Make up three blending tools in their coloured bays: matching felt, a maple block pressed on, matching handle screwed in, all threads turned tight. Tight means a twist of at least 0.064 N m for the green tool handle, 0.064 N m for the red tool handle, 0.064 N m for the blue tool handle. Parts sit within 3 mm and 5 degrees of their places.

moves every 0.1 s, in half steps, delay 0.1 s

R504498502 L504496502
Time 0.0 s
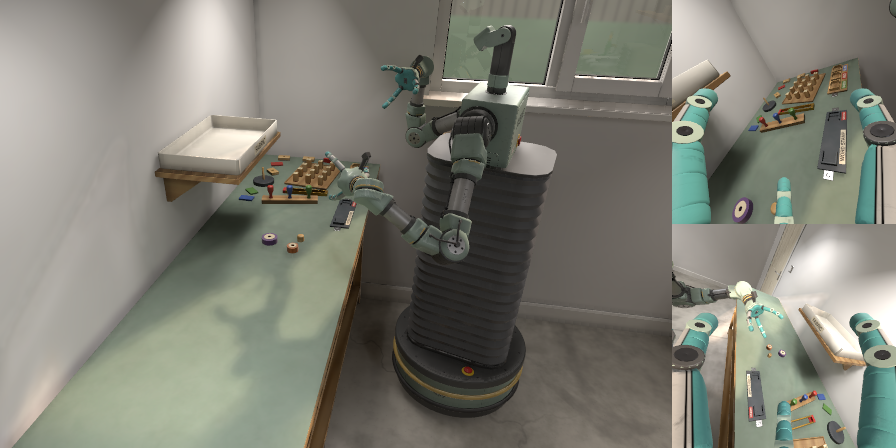C529 R558608705447515416416502554142t500418647i571541647m429541647e595668757 L512658622469517593595496532142t500582647i571459647m429459647e590683553

B501501503
B504505511
B507511523
B510517535
L496502494 B513522545
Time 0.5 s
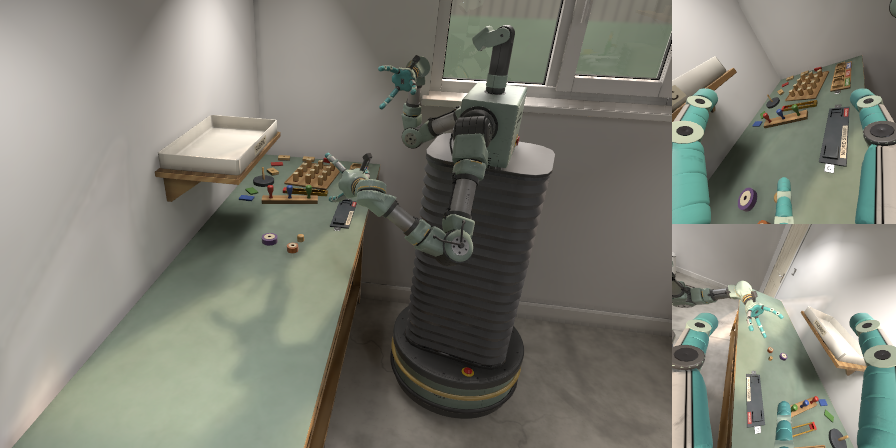C529 R554608700451515414413502550142t500418647i571541647m429541647e589668754 L511658616465518592593496536142t500582647i571459647m429459647e591683550

B517526555
B519530563
B520534570
B521536575
B522538580
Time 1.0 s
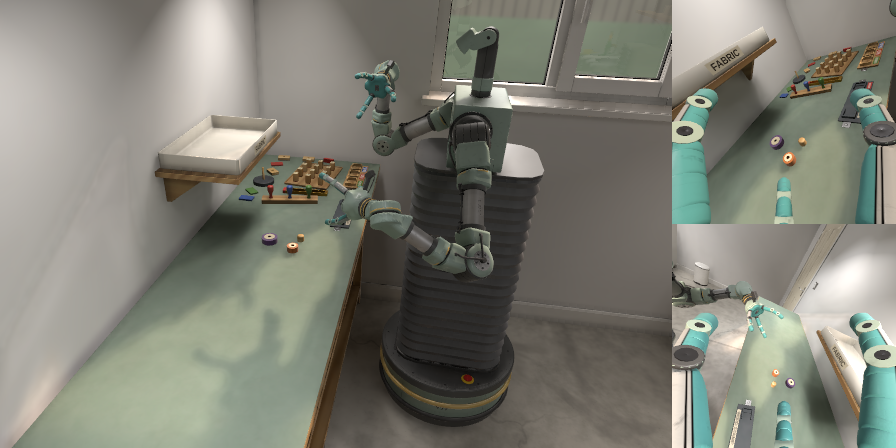C529 R532608669471515405405502530142t500418647i571541647m429541647e558668732 L509658577446518582583496556142t500582647i571459647m429459647e601683532

B523539582
B523540582
B523539580
B522537577
B521534572
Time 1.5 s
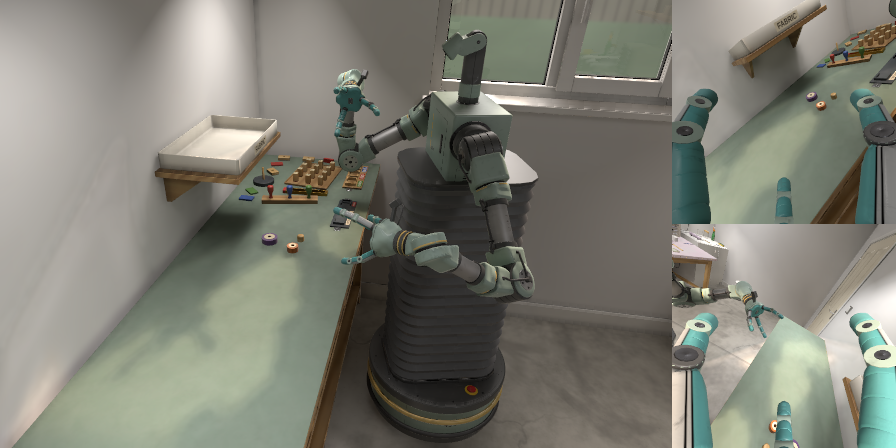C529 R516608621500515401400502500142t500418647i571541647m429541647e522668689 L520658526424517563563495578142t500582647i571459647m429459647e621683511

B519531565
B516527557
B514523548
B511518538
B508513527
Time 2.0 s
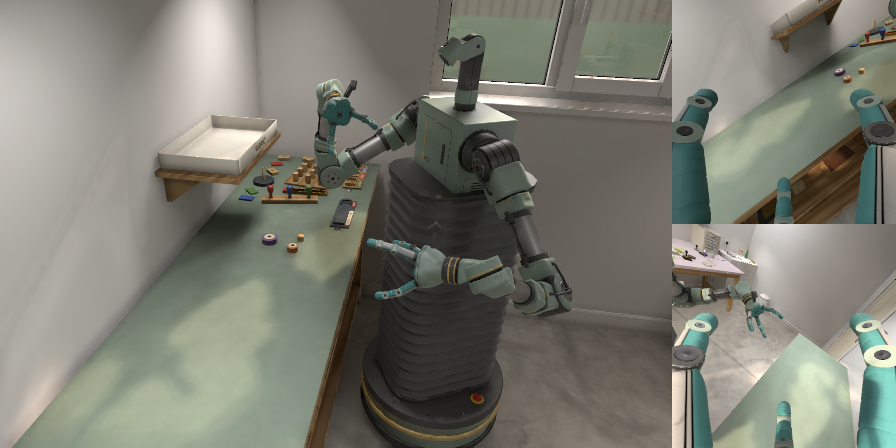C529 R513608585521515403402502479142t500418647i571541647m429541647e503668651 L538658493413517545545495589142t500582647i571459647m429459647e641683499

B505507515
hold
hold
hold
hold
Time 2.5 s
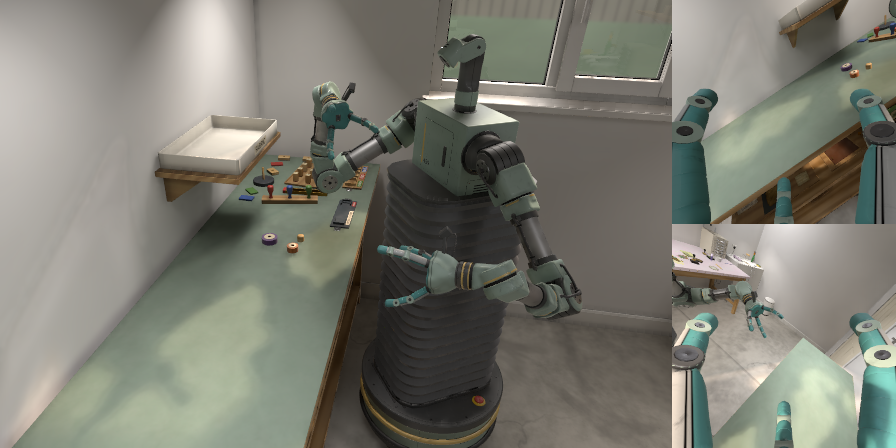C529 R513608579524515404403502476142t500418647i571541647m429541647e500668641 L541658489411518542542496591142t500582647i571459647m429459647e645683497

hold
hold
hold
hold
hold
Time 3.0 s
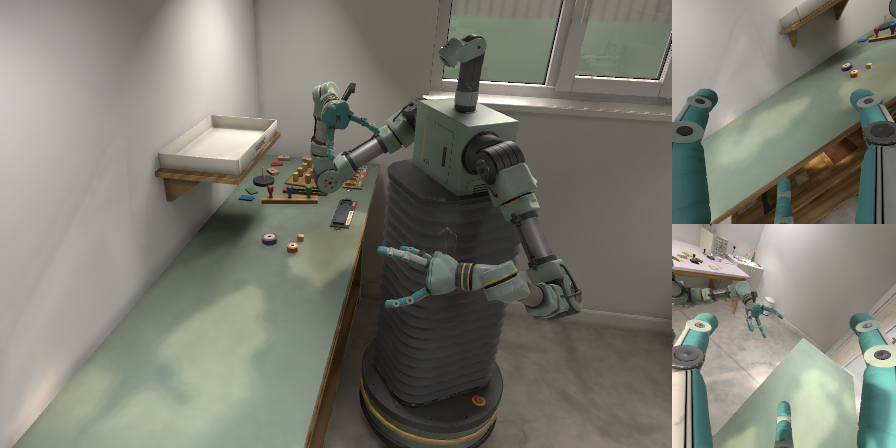C529 R513608579524515404403502476142t500418647i571541647m429541647e500668641 L541658488411517542542495591142t500582647i571459647m429459647e645683497

hold
hold
hold
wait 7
R504498502
R508496501500496500500e498500504
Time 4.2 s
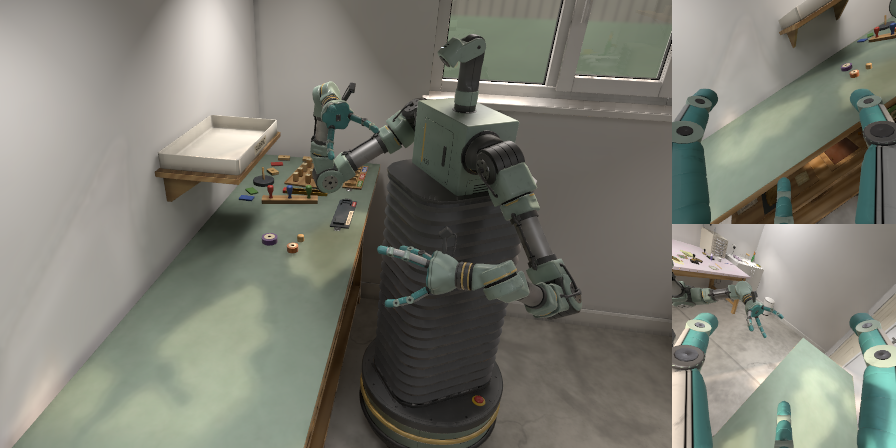C529 R513608579524515404403502476142t500418647i571541647m429541647e500668641 L541658488411517542542496591142t500582647i571459647m429459647e645683497

R513496501497494501500e498500510
R517494500497490501500e496498516
R523494501496488500500e497500518
R530492501496486500500e497500523
R536492502494482498500e496500526
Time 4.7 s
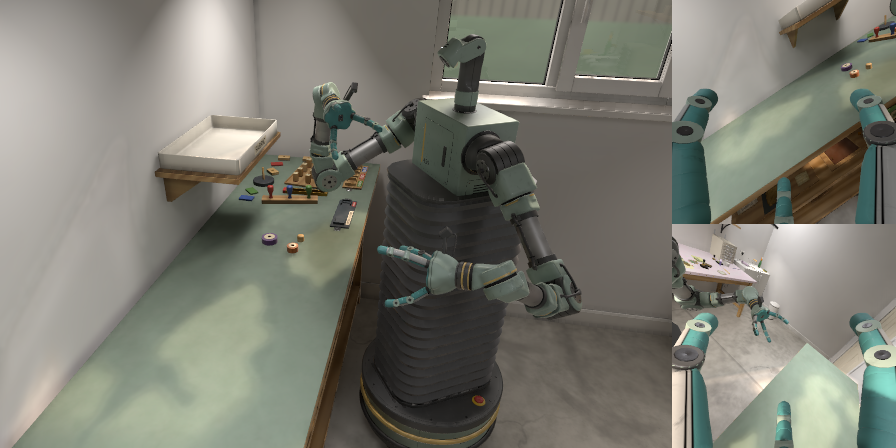C529 R517607578531514406405501469142t500418647i571541647m429541647e499668643 L541658488411517542542496591142t500582647i571459647m429459647e645683497

R542490504493480495500e496498531
R545488505493476491500e495500535
R549486507493474486500e496498537
R550484510495472481500e496496537
R549480513495472474500e497496544
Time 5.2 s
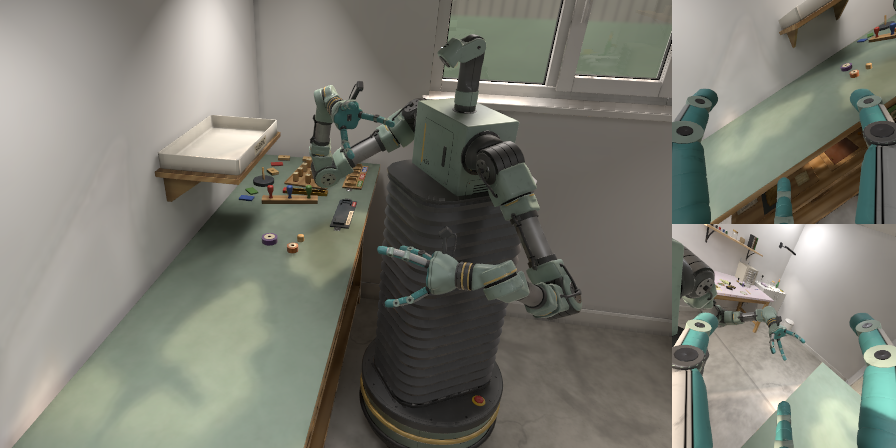C529 R527605579547507412412505453142t500418647i571541647m429541647e498667650 L541658488411517542542495591142t500582647i571459647m429459647e645683497

R546476514496472468500e496494546
R541472517496472462500e497496550
R532468517497474454500e498494553
R519464516500478446500e499494556
R504462512504482437500e503492557
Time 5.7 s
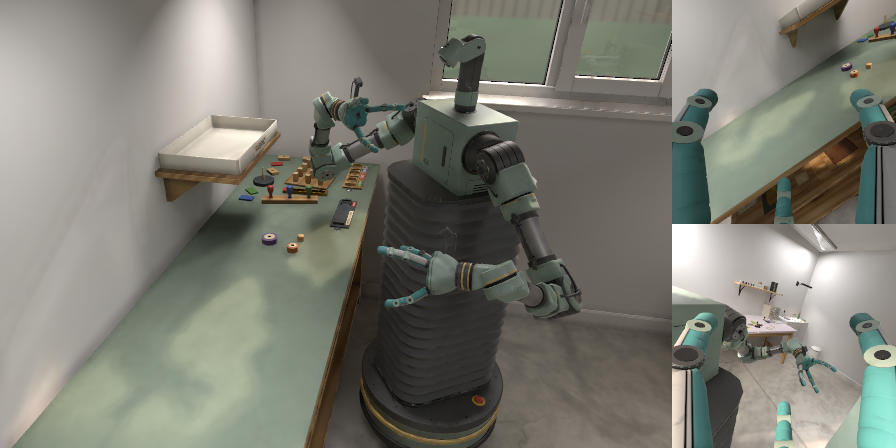C529 R537599582564488424429527435142t500418647i571541647m429541647e497665661 L541658488411517542542495591142t500582647i571459647m429459647e645683497

R487464505506486431500e503492555
R468466500509490426500e505490556
R447476492513496421500e507490557
R427486483519502417500e507486557
R410504476524508415500e510488556
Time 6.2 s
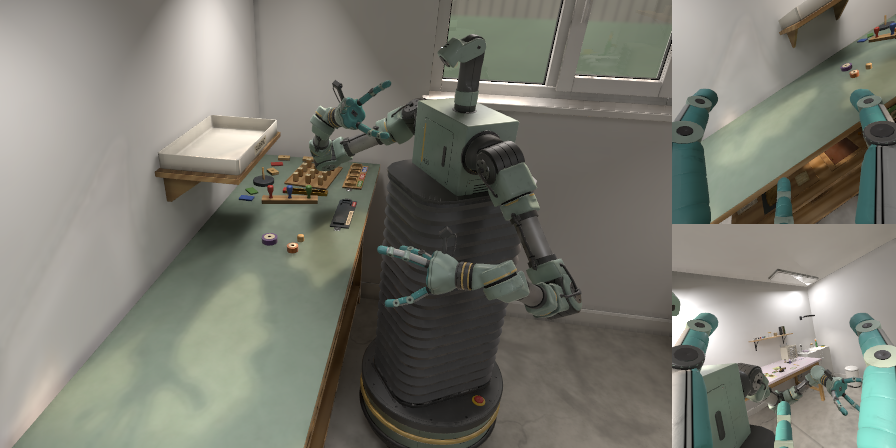C529 R530591581555458428462564434142t500418647i571541647m429541647e498663675 L541658488411517542542496591142t500582647i571459647m429459647e645683497

R397524473527514414500e512488557
R387548471530520415500e512486555
R379572474534526417500
R376596480538530418500
R381616490541532422500
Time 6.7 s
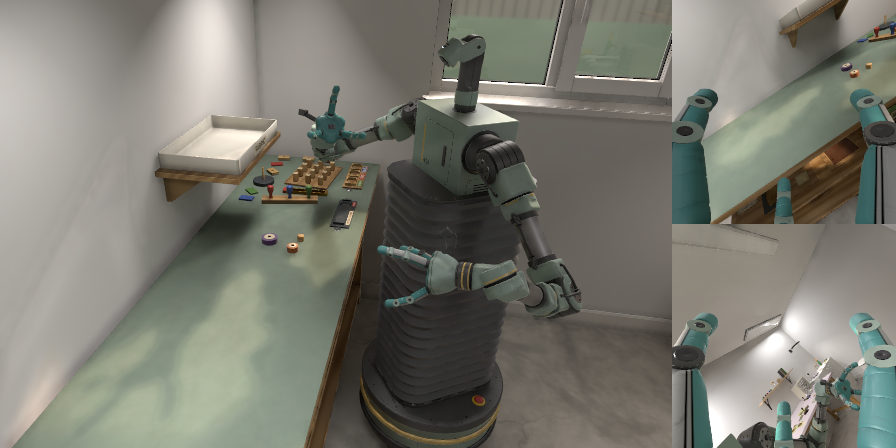C529 R504601574512453412508588454142t500418647i571541647m429541647e501659688 L541658488411517542542496591142t500582647i571459647m429459647e645683497

R390634500541534426500e515482549
R401646514543534431500e516484545
R414654525543534436500e516486541
R428654538543534442500e514480540
R444650548543532448500e514480536
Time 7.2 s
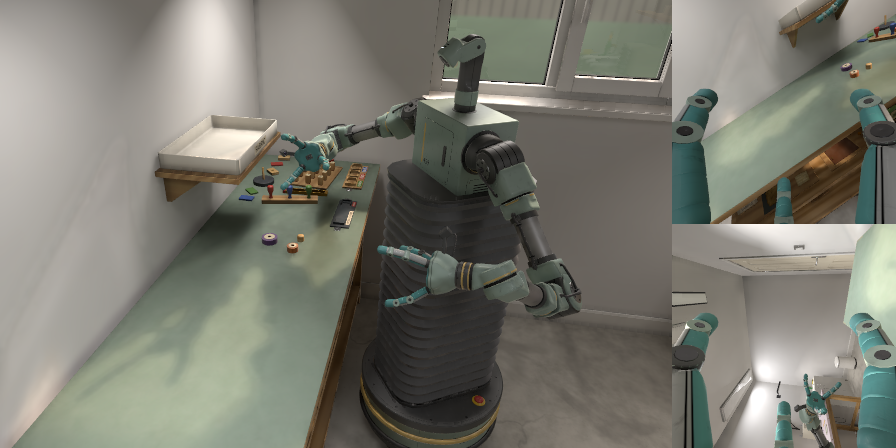C529 R479635576470489405549584475142t500418647i571541647m429541647e504656699 L541658488411517542542496591142t500582647i571459647m429459647e645683497

R458640556541530452500e512482533
R471628560539526458500
R482614560534524464500
R488596556530520469500
R495580550526518474500
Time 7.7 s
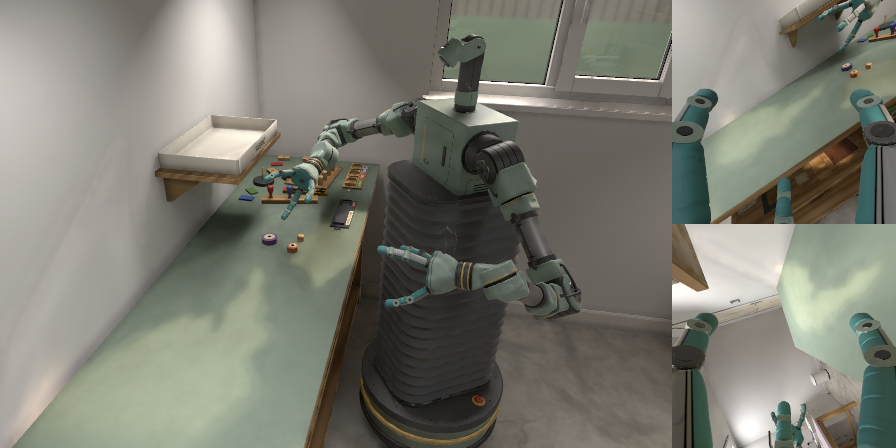C529 R470667589453530417571568485142t500418647i571541647m429541647e508652707 L541658488411517542542496591142t500582647i571459647m429459647e645683497

R498562542521514480500
R502546533516510487500
R502526522510506491500
R502512512
hold
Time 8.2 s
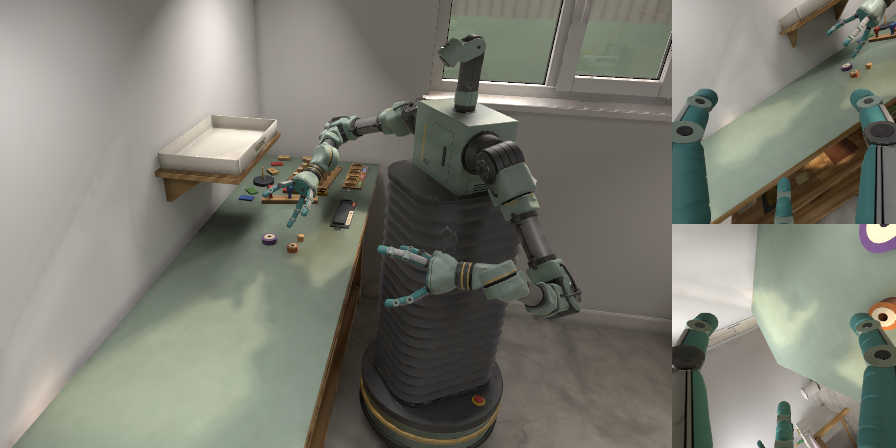C529 R469679597451547426579560486142t500418647i571541647m429541647e509650710 L541658488411517542542496591142t500582647i571459647m429459647e645683497

hold
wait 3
R504494502
hold
R503494503
hold
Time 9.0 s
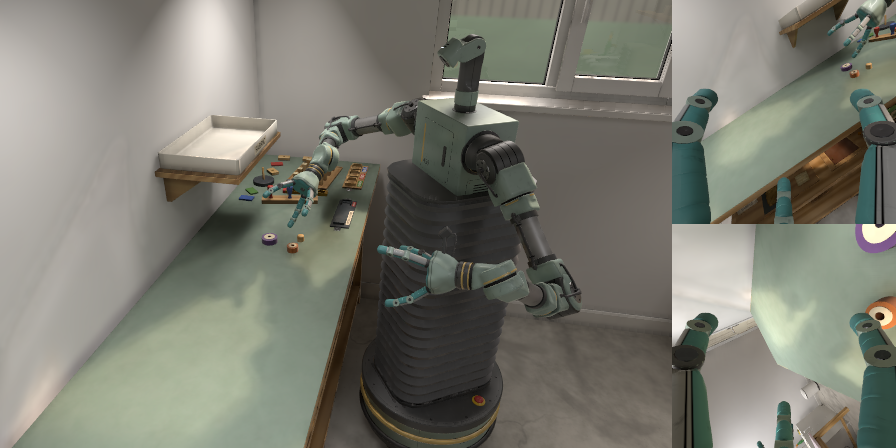C529 R470679597452547426579560487142t500418647i571541647m429541647e509650710 L541658488411518542542496591142t500582647i571459647m429459647e645683497

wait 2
R499500508502502501500
R495502517502506501500t500504500i497498500m503498500
R491506533506512502500t500512500i490494500m510494500
R485508548507518505500t500512500i490494500m510494500
R480512561509522506500t500509499i491495499m509495499
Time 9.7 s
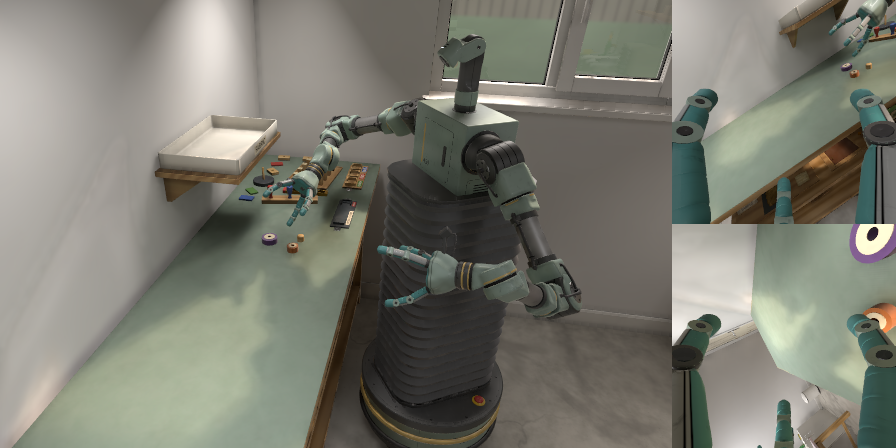C529 R468680600449548429578561485137t500424647i566538647m434538647e510649711 L541658488411518542542496591142t500582647i571459647m429459647e645683497

R476514570510526506500t500506500i491495500m509495500
R474514576513528505500t500505500i490494500m510494500
R473516577514530503500t500505500i490494500m510494500
R474516576514528503500t500507500i490494500m510494500
R474516576512528503500t500508500i490494500m510494500
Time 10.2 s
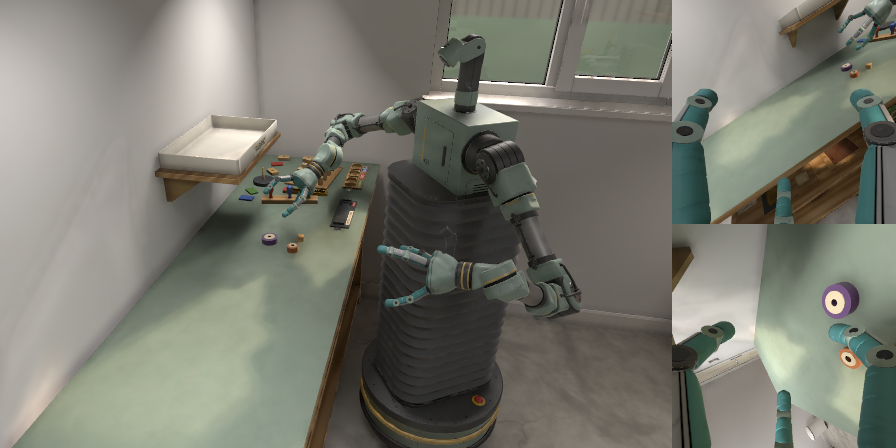C529 R462683616434551445571566475104t500436647i551529647m449529647e515649717 L541658488411517542542496591142t500582647i571459647m429459647e645683497

R474514576513528501500t500508500i490494499m510494499
R471514577513530501500t500508500i490494495m510494495
R472516575515530500500t500508500i490494491m510494491
R472518575515528500500t500509500i489494488m511494488
R472516575513528499500t500511495i496498494m504498494
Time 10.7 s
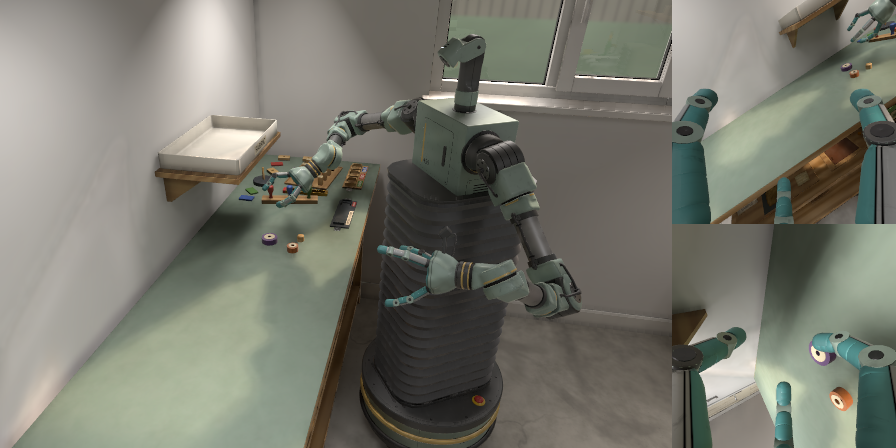C529 R456688634423555467564569467071t500449647i534520642m466520642e518647721 L541658488411518542542496591142t500582647i571459647m429459647e645683497

R471514577512528498500t500512492i497498495m503498495
R472514575512528498500t500511488
R472516575512528496500t500510493i497498498m503498498
R472516575512528496500t500510498i490494494m510494494
R471514577513528495500t500499500i500500499m500500499
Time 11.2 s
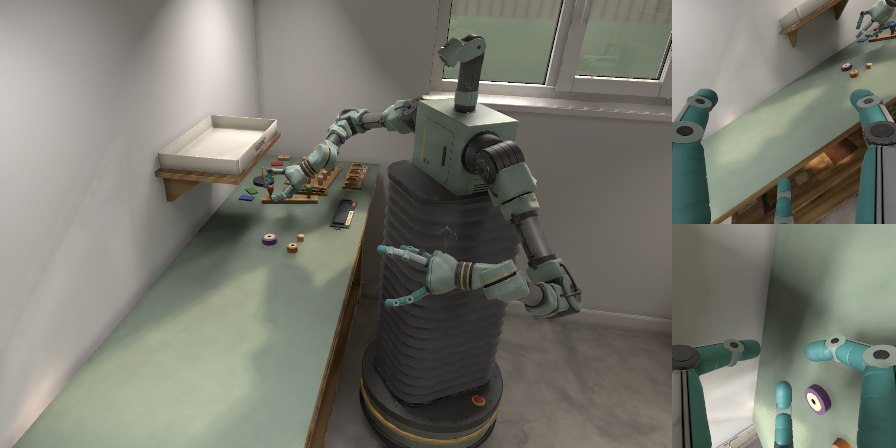C529 R449692652420559490557572461048t500467635i528516633m472516633e520646723 L541658489411518542542496591142t500582647i571459647m429459647e645683497

R471514577513528495500t500499497i502501500m498501500
R471514577511528494500t500498497i505503502m495503502
R472516575511526494500t500500499
R470514574509526493500t500500499
R470514574509526493500
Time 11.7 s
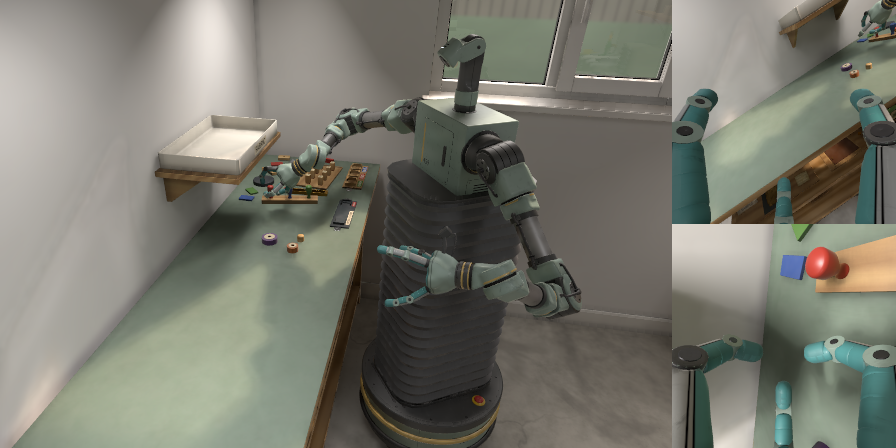C529 R442696670423562512552573456046t500468633i527515632m473515632e520645723 L541658489411518542542496591142t500582647i571459647m429459647e645683497

R470514574510528491500
R472514575510528491500
R470514574508528490500
R470514574506526491500
R471516577506526490500
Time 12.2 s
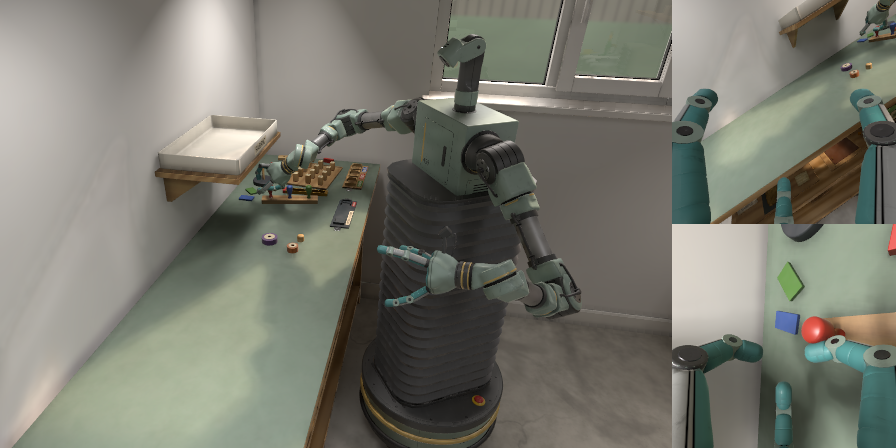C529 R435700687432565533547573450046t500468632i527515632m473515632e518646721 L541658489411518542542496591142t500582647i571459647m429459647e645683497

R470516579506526490500
R469514576506526490500
R470514574504526491500
R470514574504526491500
R469514576504526491500
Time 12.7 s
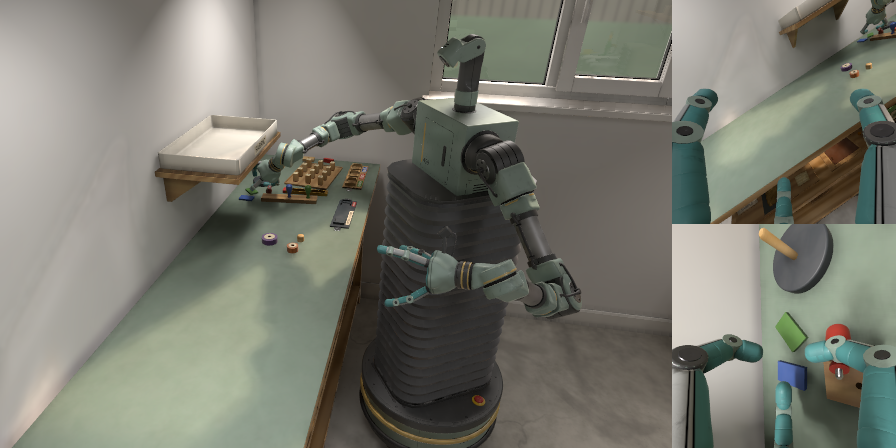C529 R428704705446569549542572445047t500468632i527516632m473515632e515647717 L541658489411518542542496591142t500582647i571459647m429459647e645683497

R470514574503524488500
R472512569502522490500
R478510560501520492500
R485506543502516494500
R491504529502510496500
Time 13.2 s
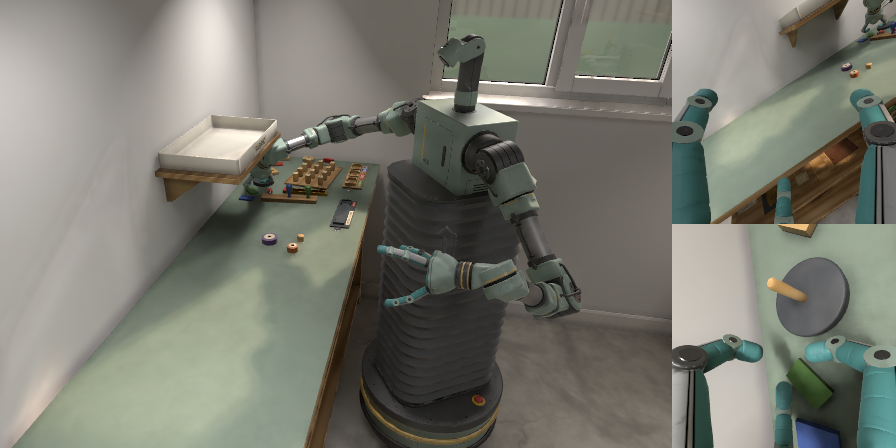C529 R421708722462572559537570438047t500468632i527516632m473515632e509649710 L541658489411518542542496591142t500582647i571459647m429459647e645683497

R497498514
hold
hold
hold
R501500492
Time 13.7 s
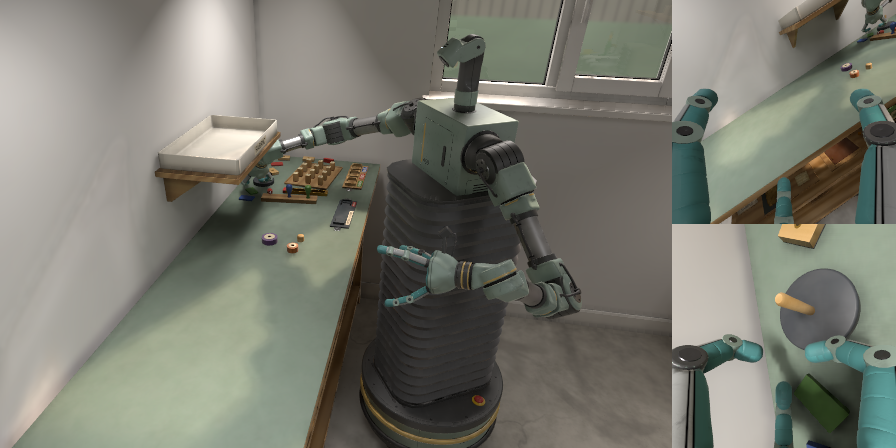C529 R420709726466572561535569437047t500468632i527516632m473515632e507649707 L541658489411518542542496591142t500582647i571459647m429459647e645683497

R499504482
R498508469
R496510462
R496516462
R497518471500502500500
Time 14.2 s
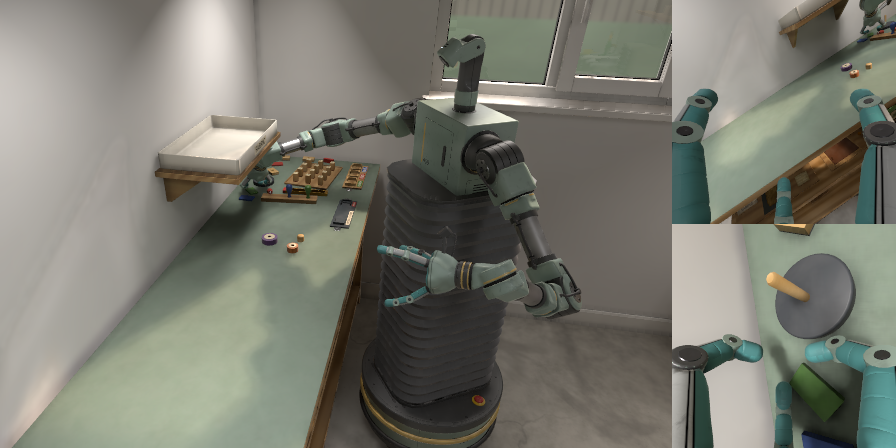C529 R419710721466572561535569437047t500468632i527516632m473515632e505651704 L541658489411518542542496591142t500582647i571459647m429459647e645683497

R499518480
R502514490t500503500i497498500m503498500
R502510494t500510500i496498500m504498500
R503506497t500509500i496498500m504498500
R503506497t500505500i496498500m504498500
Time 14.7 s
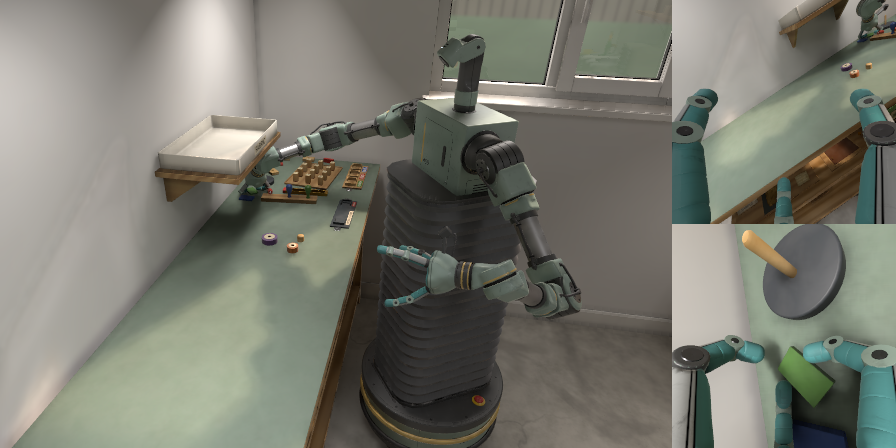C529 R419714717467572561535569437041t500472633i525514632m475514632e504653700 L541658489411518542542496591142t500582647i571459647m429459647e645683497

R503504497t500502500i496498500m504498500
Rt500499499i498500499m502500499
Rt500500499i497500499m503500499
Ri497501498m503500498
Rt500502500i496500499m504499499
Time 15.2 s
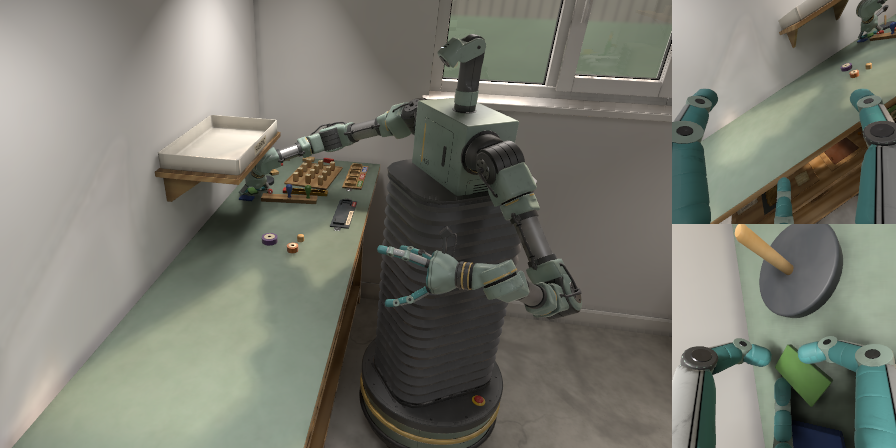C529 R419715716467572561535569437033t500477632i523511632m477512632e504654699 L541658488411517542542496591142t500582647i571459647m429459647e645683497

hold
hold
hold
R504496502
R503490503
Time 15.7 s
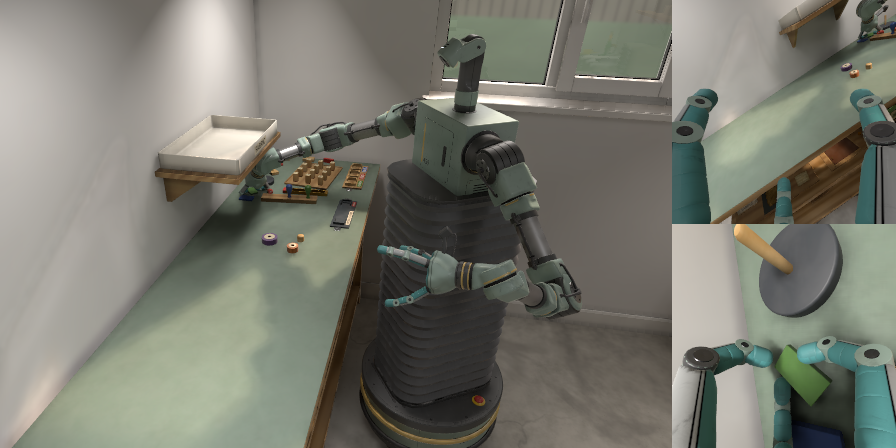C529 R419715716467572561535569437031t500479632i523510632m477511632e504654699 L541658488411517542542496591142t500582647i571459647m429459647e645683497

R503482508
R503474514
R505472524
R509476532
R509480536
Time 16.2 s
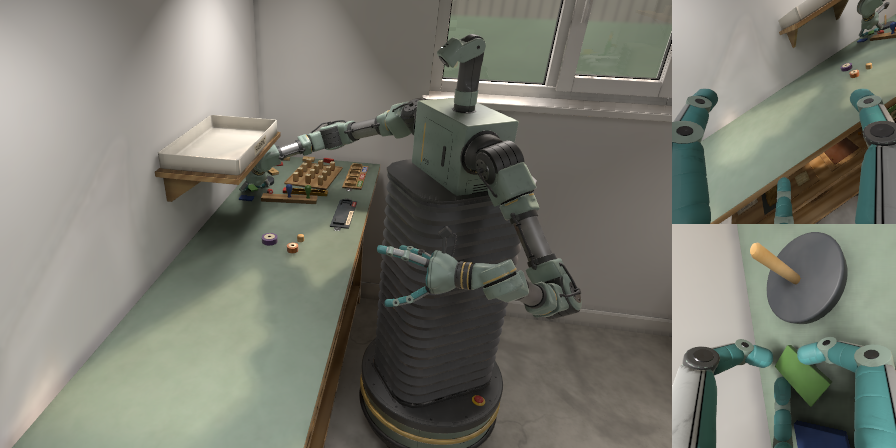C529 R419712719467572561535569437031t500479632i522511632m478511632e504652702 L541658489411518542542496591142t500582647i571459647m429459647e645683497

R508484538
R507488531
R506490522
R504494510
hold
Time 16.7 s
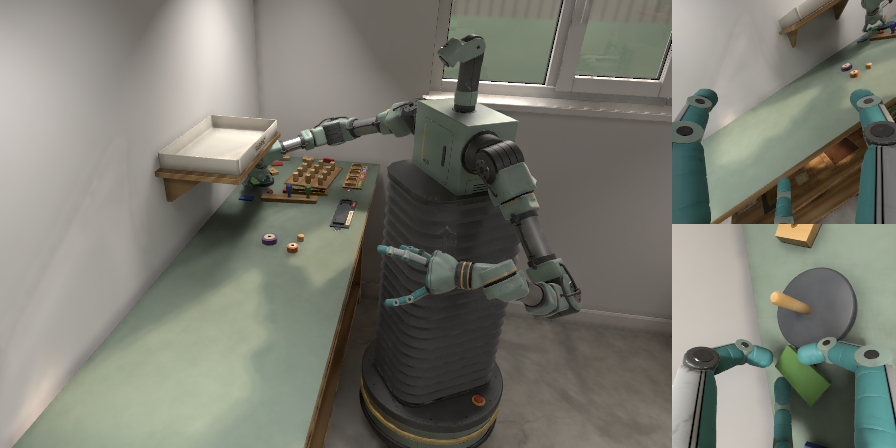C529 R421709726467572561535569437031t500479632i522511632m478511632e507650707 L541658489411518542542496591142t500582647i571459647m429459647e645683497

hold
R513494499
R529494497e514490523
R557490493
R580490489500502500500
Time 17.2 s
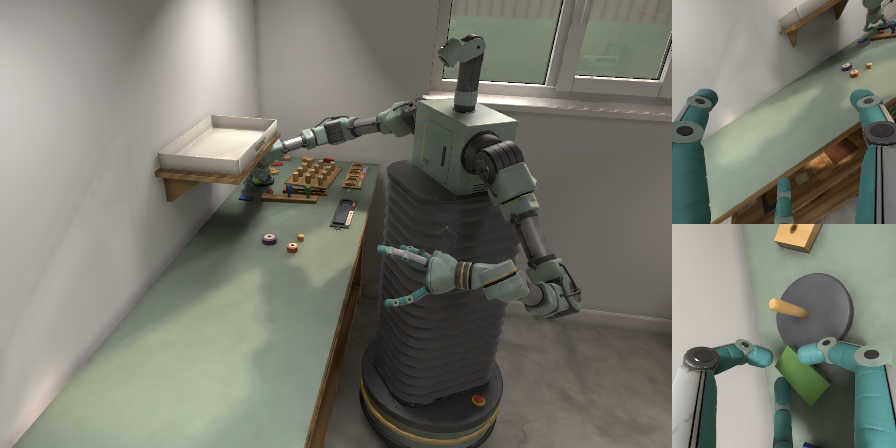C529 R422709726467572561535570437031t500479632i522511632m478511632e508649709 L541658489411518542542496591142t500582647i571459647m429459647e645683497

R602488488
R615486488500506500500
R625484490499508497500
R629482492499510497500
R627482496499512497500
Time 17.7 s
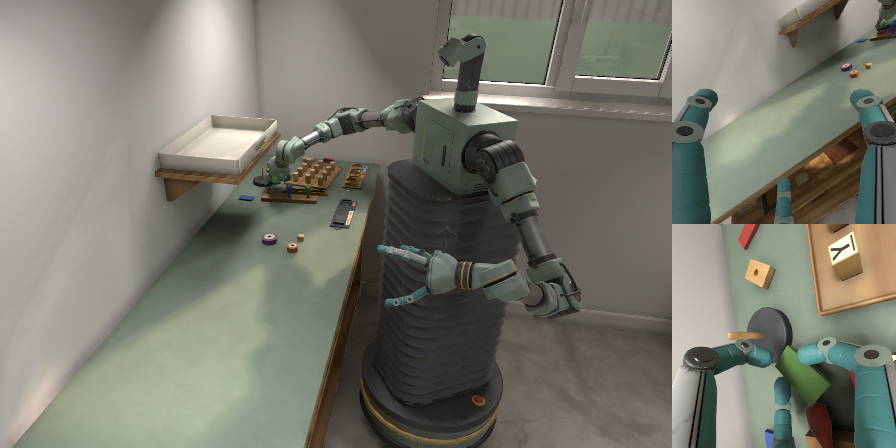C529 R445706723468572562533570436031t500479632i522511632m478511632e520643724 L541658489411518542542496591142t500582647i571459647m429459647e645683497

R627482500501514498500
R626480504501518498500
R626480508501520498500
R625480512499524497500
R625480516499526497500
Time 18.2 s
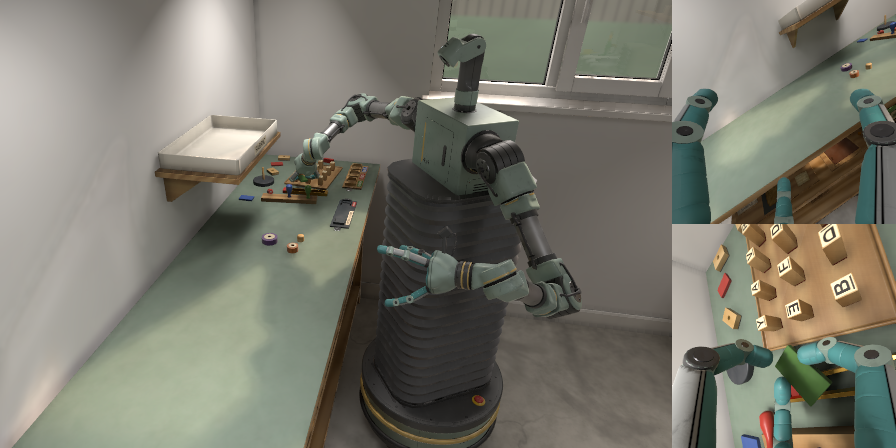C529 R473702723475572565526570433031t500479632i522511632m478511632e531633734 L541658489411518542542496591142t500582647i571459647m429459647e645683497

R625480523499530497500
R622482530501534498500
R617484537501538498500
R613488542500540496500
R603496544499542497500
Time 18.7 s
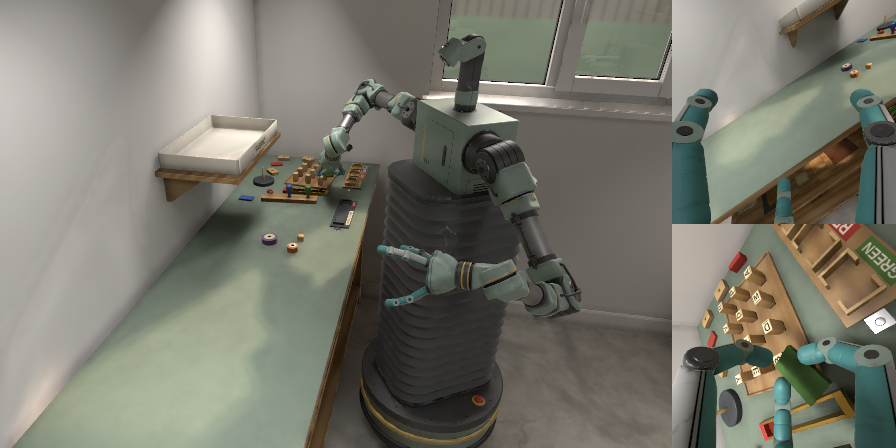C529 R501698729491572569511569429031t500479632i522511632m478511632e539620739 L541658489411518542542496591142t500582647i571459647m429459647e645683497

R593508547499542497500
R575520544499538497500
R558528539499532497500
R536530528501522498500
R523526518500514500500
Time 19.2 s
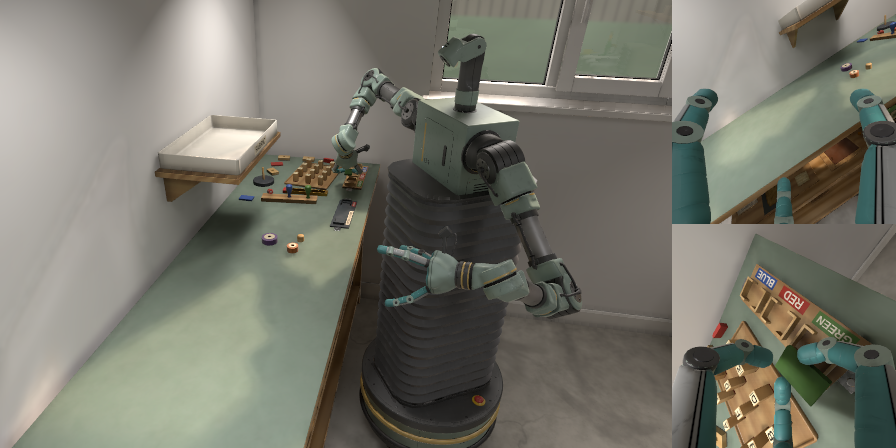C529 R522701738513573568490569428031t500479632i522511632m478511632e544611741 L541658489411518542542496591142t500582647i571459647m429459647e645683497

R511516509
hold
hold
hold
R501502498
R501508498
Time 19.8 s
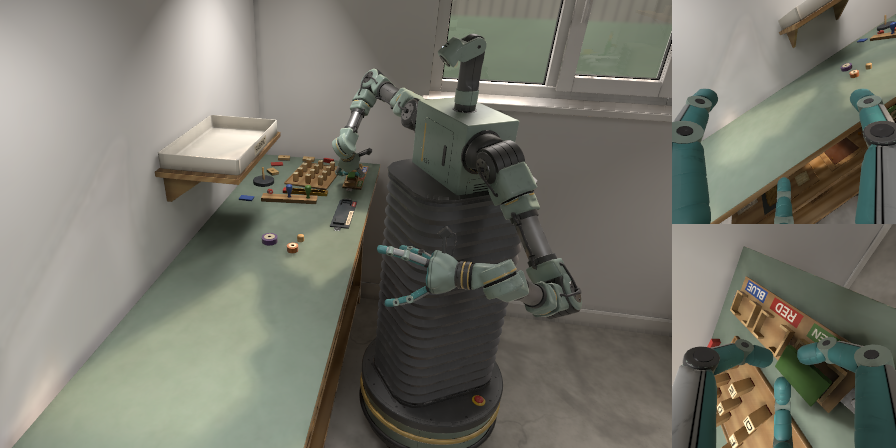C529 R525705741517572567486569429031t500479632i522511632m478511632e544612741 L541658489411518542542496591142t500582647i571459647m429459647e645683497

R500516500
R502520501
R502522501
R502520501
R502520501
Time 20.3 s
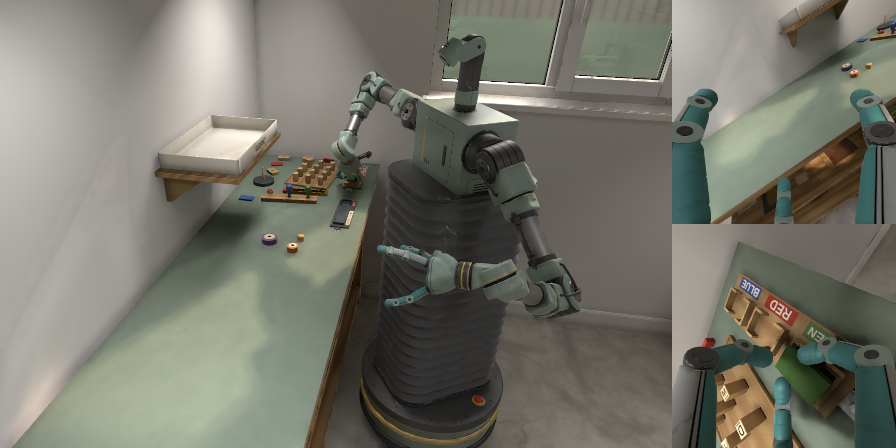C529 R525709741517573567486569429031t500479632i522511632m478511632e542615741 L541658489411518542542496591142t500582647i571459647m429459647e645683497

R502518501
R503516499
R502512501
hold
hold
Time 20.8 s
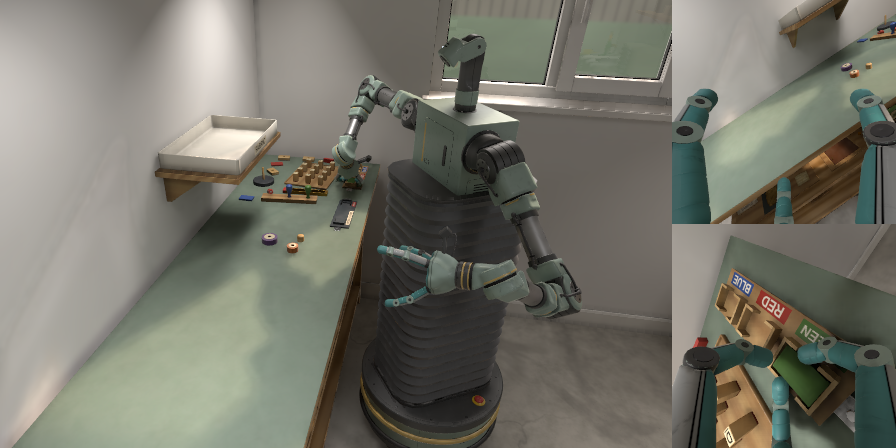C529 R524712740517572567486569429030t500479632i523511632m479508630e541618740 L541658488411518542542496591142t500582647i571459647m429459647e645683497

hold
R504502502
R506500502
R506498502
hold
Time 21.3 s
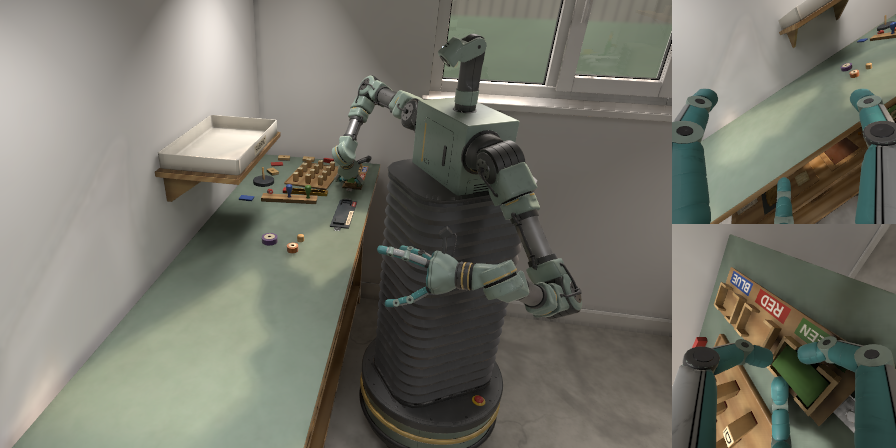C529 R524713740517572567486569429029t500479632i523511632m479507629e541618740 L541658488411517542542496591142t500582647i571459647m429459647e645683497

R506502502
R506504502
hold
R506504502
hold
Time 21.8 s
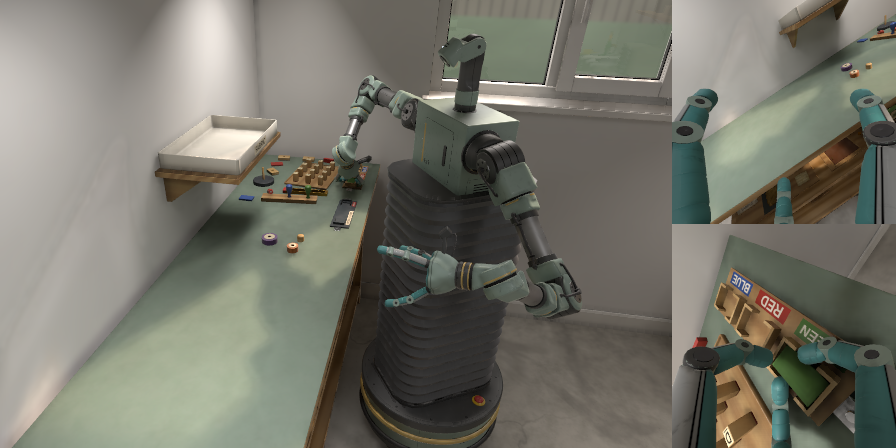C529 R524713740517572567486569429030t500479632i522511632m479508630e541618740 L541658488411517542542496591142t500582647i571459647m429459647e645683497

hold
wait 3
R505502504
R505500504
R507498505
hold
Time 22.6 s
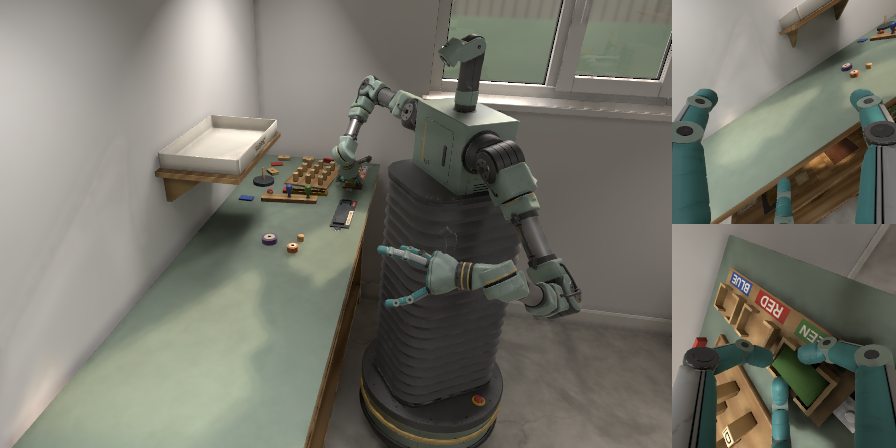C529 R525713740517573567486569429030t500479632i522511632m479508630e541618740 L541658488411517542542496591142t500582647i571459647m429459647e645683497

R507502503
R506504502
R505506504
hold
R505504504
